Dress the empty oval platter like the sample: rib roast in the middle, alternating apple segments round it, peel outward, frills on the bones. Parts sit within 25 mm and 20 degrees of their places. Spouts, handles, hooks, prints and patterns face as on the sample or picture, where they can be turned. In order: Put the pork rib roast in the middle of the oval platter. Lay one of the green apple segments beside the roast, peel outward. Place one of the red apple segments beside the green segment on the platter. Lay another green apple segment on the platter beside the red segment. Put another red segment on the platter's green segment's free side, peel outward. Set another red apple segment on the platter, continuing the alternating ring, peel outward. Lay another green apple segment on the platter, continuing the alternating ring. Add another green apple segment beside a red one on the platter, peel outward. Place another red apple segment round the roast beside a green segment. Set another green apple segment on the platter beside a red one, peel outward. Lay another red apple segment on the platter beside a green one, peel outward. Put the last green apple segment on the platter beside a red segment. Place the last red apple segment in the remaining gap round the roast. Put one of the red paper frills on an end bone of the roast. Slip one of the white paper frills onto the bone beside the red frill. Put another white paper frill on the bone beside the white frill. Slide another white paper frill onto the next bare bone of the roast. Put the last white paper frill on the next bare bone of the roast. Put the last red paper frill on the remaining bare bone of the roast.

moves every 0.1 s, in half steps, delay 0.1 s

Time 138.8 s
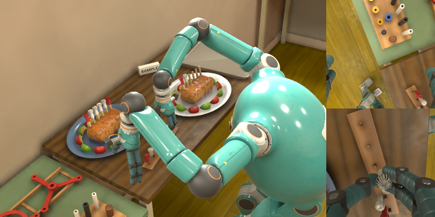C538 R486771581500600500579500439003t500490646i512510647m488509646e526696642 L457738489480598495448493585126t500575645i512426647m488426647e516717449

R530446610496502493500e554478600
R530456616496502493500e561488601
R531462618495500491500e562500598
R533468620495500491500e565508593
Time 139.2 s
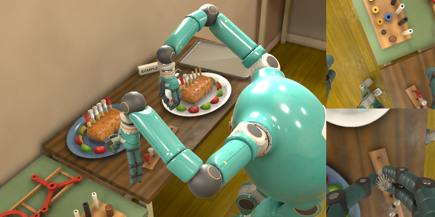C538 R493761606505600495579493439003t500490646i512510647m488509646e538694665 L457738489480598495448493585126t500575645i512426647m488426647e516717449

R531472620495502491500e567514586
R532474622495502491500e569520579
R532476622495500491500e568522569
R534478622495500491500e569522560
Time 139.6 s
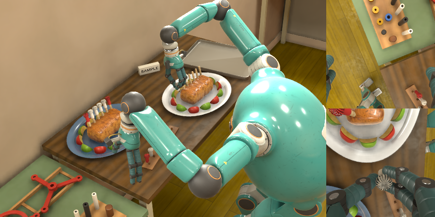C538 R501755633510599491578486439003t500490646i512510647m488509646e554698682 L457738489480598495448493585126t500575645i512426647m488426647e516717449

R534482622495502491500e567524553
R531484620496502493500e562526546
R529490606e553524536
R524498589e544522528
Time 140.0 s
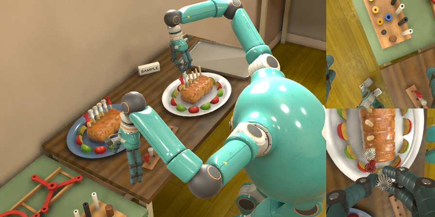C538 R508752658515598487576480438003t500490646i512510647m488509646e567703693 L457738489480598495448493585126t500575645i512426647m488426647e516717449

R516508558e526516517
R507514529e513510508
R503512510
hold
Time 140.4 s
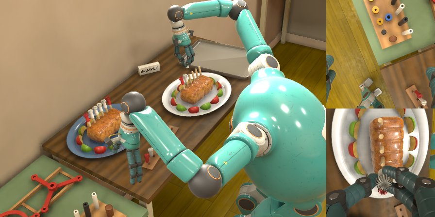C538 R511754666515598487576480438003t500490646i512510647m488509646e572706696 L457738489480598495448493585126t500575645i512426647m488426647e516717449

hold
hold
R500506500499498498500
R502512499
R503520497
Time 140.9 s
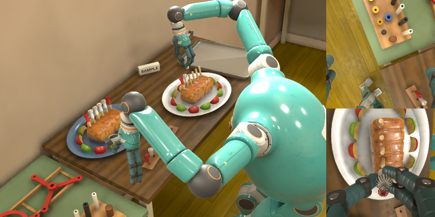C538 R511755666516598487577480439003t500490646i512510647m488509646e571706696 L457738489480598495448493585126t500575645i512426647m488426647e516717449

R505526496
R506530494
R507530496
R505530496
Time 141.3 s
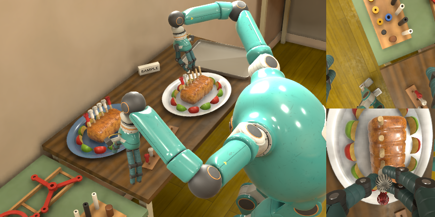C538 R512761665516598487577480439003t500490646i512510647m488509646e572708697 L457738489480598495448493585126t500575645i512426647m488426647e516717449

R505530496
R503524497
R503514497m500497499
R501506497t500501499i500499499m500500499
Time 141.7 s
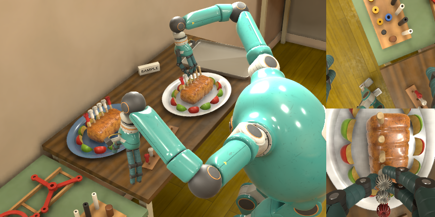C538 R513766664516598487577480439003t500490646i512511647m488509646e573710698 L457738489480598495448493585126t500575645i512426647m488426647e516717449

Rt500496499i500503499m500505500
Rt500493500i500506499m500508500
Rt500493500i500506500m500508501
hold
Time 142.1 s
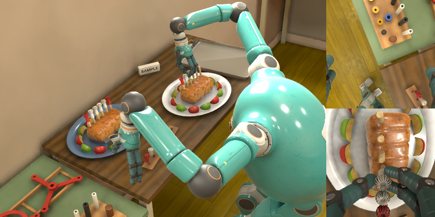C538 R513767664516598487577480439014t500484645i512515646m488515646e573710698 L457738489480598495448493585126t500575645i512426647m488426647e516717449

Rm500502500
hold
hold
R499490503t500496500i500505500m500504500
R497478503
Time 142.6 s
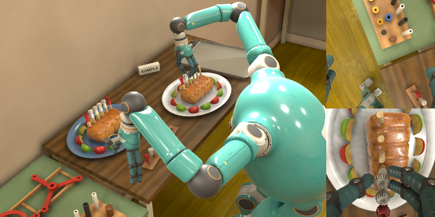C538 R513766665516598487577480439020t500481645i512518647m488518646e573710698 L457738489480598495448493585126t500575645i512426647m488426647e516717449

R492458500
R487446492m500502500e488478487
R480454462t500499500e474470479
R474472429
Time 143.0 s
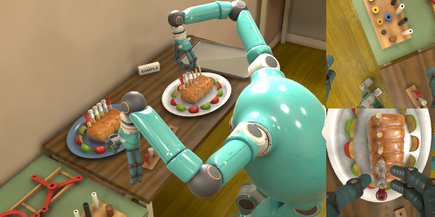C538 R510756661516598487577480439027t500478645i512522647m488521647e570705695 L457738489480598495448493585126t500575645i512426647m488426647e516717449

R467492399503500501500
R461500380503500503500
R460506372504500505500e427468441
R462510370502502506500e427468433
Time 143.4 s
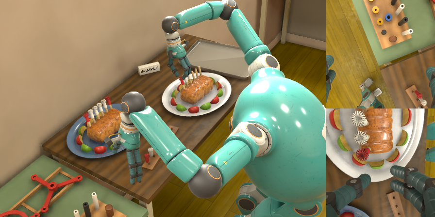C538 R502755637514598490577483439027t500477645i512522647m488521647e555699684 L457738489480598495448494585126t500575645i512426647m488426647e516717449

R462512371504502507500e427474426
R460514372504502507500e426480416
R458516373504502507500e429484407
R461518374504502507500e434490403
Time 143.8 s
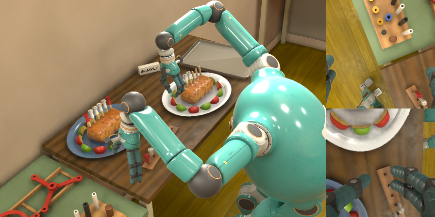C538 R493758610510599493577488437027t500477645i512522647m488522647e539694666 L457738489480598495448494585126t500575645i512426647m488426647e516717449

R460520372504500507500e438496396
R461526374502500508500e445504389
R461532376502502508500
R463540380504502507500
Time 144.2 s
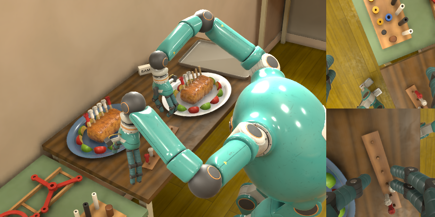C538 R484764582505600496577494436027t500477645i512522647m488522647e526695642 L457738489480598495448494585126t500575645i512426647m488426647e516717449

R470552403504500507500
R478564429504500507500
R489556464
R496538489
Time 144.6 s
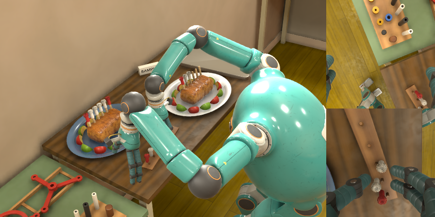C538 R479775566501600500577499436027t500477645i512522647m488522647e520702625 L457738489480598495448493585126t500575645i512426647m488426647e516717449

R498520501499500503500
hold
hold
hold
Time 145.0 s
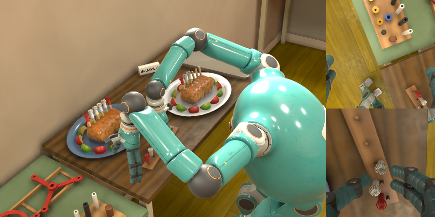C538 R479778566500600499577500436027t500477645i512522647m488522647e520703625 L457738489480598495448493585126t500575645i512426647m488426647e516717449

R503508501
R503520501502500499500
R501536502
R500544500t500504500i500496500m500496500
R500538500t500505500i500495500m500495500
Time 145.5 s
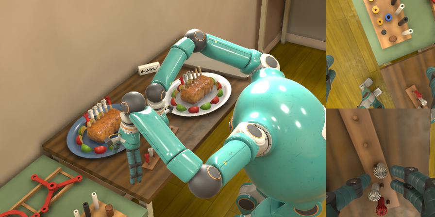C538 R479784566500600500577500436027t500477645i512522647m488521647e518706625 L457738489480598495448493585126t500575645i512426647m488426647e516717449

R501526502i500495500m500495500
R500514500i500498500m500498500
Rt500503499i500497499m500497499
R500500500t500502500i500497500m500498500
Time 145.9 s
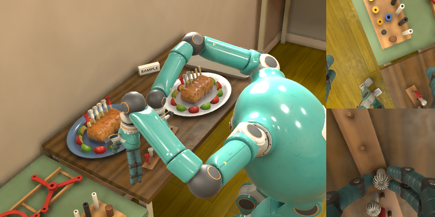C538 R479788566500600500577500436018t500482645i512517647m488517647e517707625 L457738489480598495448493585126t500575645i512426647m488426647e516717449

Rt500502499i500498499
Rt500502500i500498500m500498500
Rt500504500i500496500m500495500
Rt500503501
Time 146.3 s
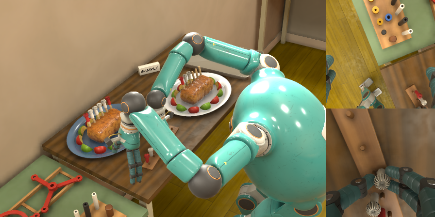C538 R479788566500600500577500436011t500486645i512514646m488514646e518707625 L457738489480598495448493585126t500575645i512426647m488426647e516717449

Rt500503500i500496500m500496500
Rt500504500i500496500m500495500
Rt500499500i500496500m500495500
Rt500501499i500499499m500499499
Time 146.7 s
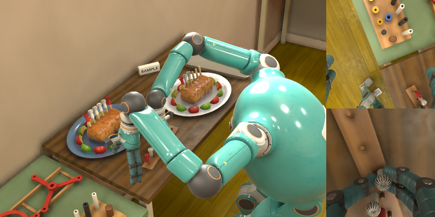C538 R479788566500600500577500436005t500488646i512510647m488509647e518707625 L457738489480598495448493585126t500575645i512426647m488426647e516717449

Rt500504498i500498499m500498498
Ri500499499m500500499
Rt500505499m500499500
Ri500498499m500498499
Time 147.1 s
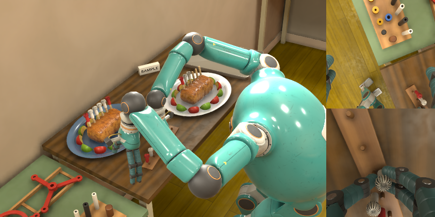C538 R479788566500600500577500436004t500489645i512510646m488510646e518707625 L457738489480598495448493585126t500575645i512426647m488426647e516717449

Rt500503499m500497499
Ri500497499m500496499
hold
hold
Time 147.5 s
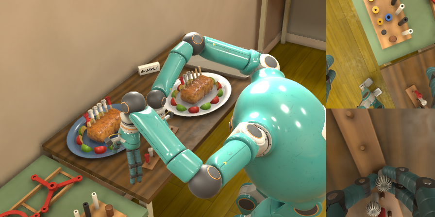C538 R479788566500600500577500436003t500489645i512510646m488509646e518707625 L457738489480598495448493585126t500575645i512426647m488426647e516717449

R500496500
R500490500
R500474500
R501456504
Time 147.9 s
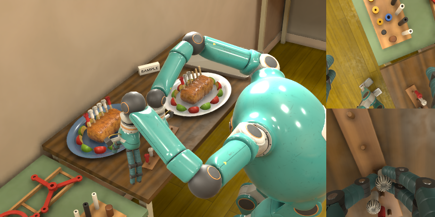C538 R479786566500600500577500436003t500489645i512510646m488509647e518706625 L457738489480598495448493585126t500575645i512426647m488426647e516717449

R505438517
R511426536
R523428566499500498500
R529438594497500497500e542454589
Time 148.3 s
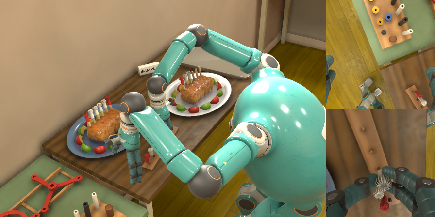C538 R482771574500600500577500436003t500489645i512510646m488509647e523698634 L457738489480598495448493585126t500575645i512426647m488426647e516717449

R535448613496500495500e550464606
R538458616496500493500
R539466618496498493500
R539470618496498493500
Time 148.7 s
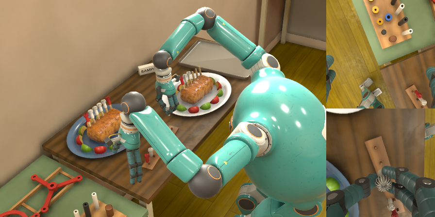C538 R490762599504600496577495436003t500489645i512510646m488509647e534693657 L457738489480598495448493585126t500575645i512426647m488426647e516717449

R539472620496498493500
R539476618495500491500e561524594
R537478620495500491500e566532591
R537480620496498493500e570528577
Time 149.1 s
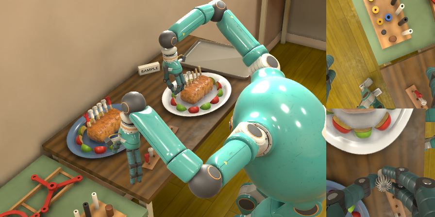C538 R499756625509599492577488437003t500489645i512510646m488509647e549697679 L457738489480598495448493585126t500575645i512426647m488426647e516717449

R540480622496498493500e575526567
R539480620496498493500e572524555
R539484620498500492500e569526548
R539488620498500494500e567526540
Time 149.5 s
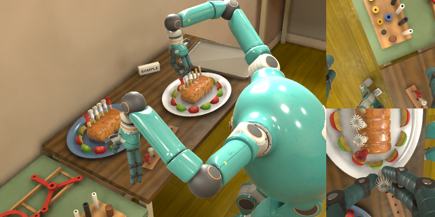C538 R508752651514598488577482438003t500489645i512510646m488509647e565703692 L457738489480598495448493585126t500575645i512426647m488426647e516717449

R534494609e558526532
R527500588499498498500e545522524
R518508557e528514514
R509516529
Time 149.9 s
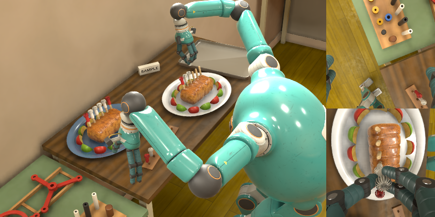C538 R515752670515598487577480439003t500489645i512510646m488509647e575708698 L457738489480598495448493585126t500575645i512426647m488426647e516717449

R503512510
R501504502
hold
hold
R499506498500502500500
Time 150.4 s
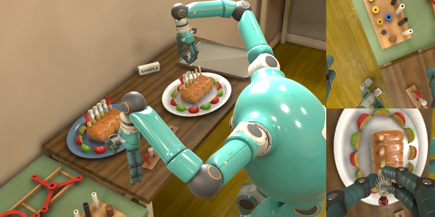C538 R515754672516598488577480439003t500489645i512510646m488509646e576709698 L457738489480598495448493585126t500575645i512426647m488426647e516717449

R501512497
R503520497
R503526497
R505530496
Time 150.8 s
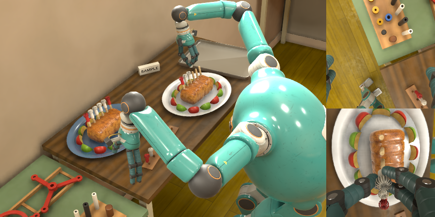C538 R515758671516598488576480439003t500489645i512510646m488509646e577710699 L457738489480598495448493585126t500575645i512426647m488426647e516717449

R506532494
R507532496
R505530496
R503522497
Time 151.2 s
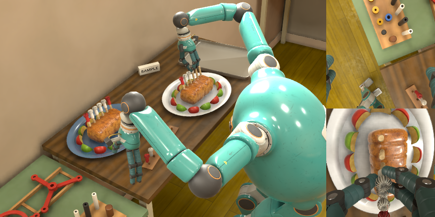C538 R517765670516598488576480439003t500489645i512510646m488509646e578712700 L457738489480598495448493585126t500575645i512426647m488426647e516717449

R501514497t500502500i500499500m500498499
Rt500501500m500499500
R502502499t500499500i500501500m500501500
Rt500498500i500502500m500502500
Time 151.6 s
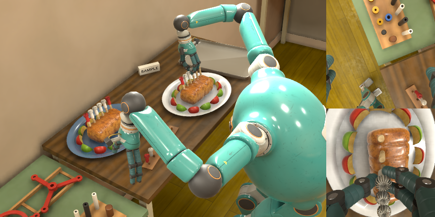C538 R517767670516598487576480438004t500488645i512510646m488509647e578712700 L457738489480598495448493585126t500575645i512426647m488426647e516717449

Rt500497500i500504500m500504500
Rt500496500i500505500m500505500
Rt500495500i500505500m500506500
Rt500497500
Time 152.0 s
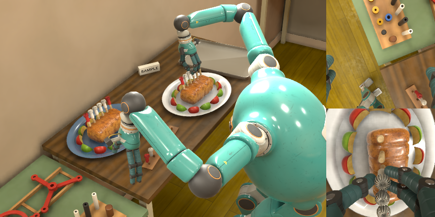C538 R517767670516598487576480439014t500484645i512515646m488514647e578712700 L457738489480598495448493585126t500575645i512426647m488426647e516717449

Rt500498500
hold
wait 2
R498490501t500495500i500505500m500505500
R494478502
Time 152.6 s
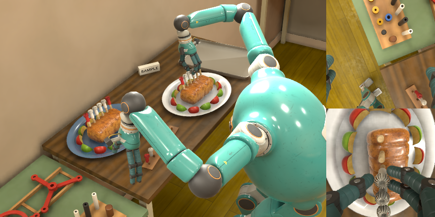C538 R517766670516598487576480439018t500482645i512517646m488517647e578712700 L457738489480598495448493585126t500575645i512426647m488426647e516717449

R492458500
R487446493
R476454463e469472480
R466472431
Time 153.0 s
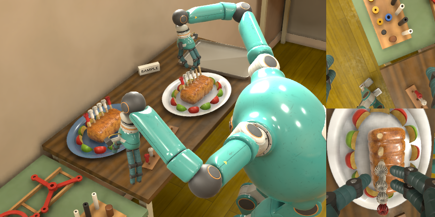C538 R515757668515598487576480438027t500477645i512521646m488522647e574708697 L457738489480598495448494585126t500575645i512426647m488426647e516717449

R457488402503500501500
R451500381503498503500
R450506373502498506500e418468446
R450508373502498506500e420468437
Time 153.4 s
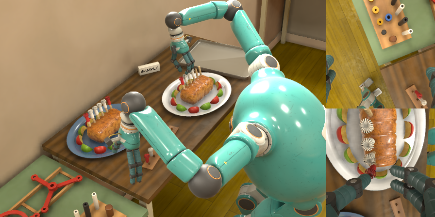C538 R505755646514598489577482439027t500477645i512522646m488522647e558702688 L457738489480598495448494585126t500575645i512426647m488426647e516717449

R451508375502496506500
R449512376504496505500
R449514376504496507500
R449514376502496508500e429488407
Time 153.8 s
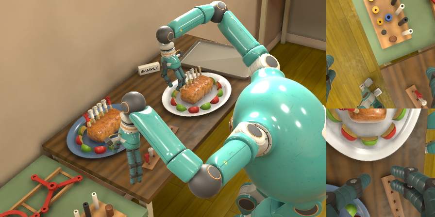C538 R494757619511599493579487441027t500477645i512522646m488522647e540698671 L457738489480598495448494585126t500575645i512426647m488426647e516717449

R451514377502496508500
R451516377502496508500
R449520376502496508500
R449524378504496505500
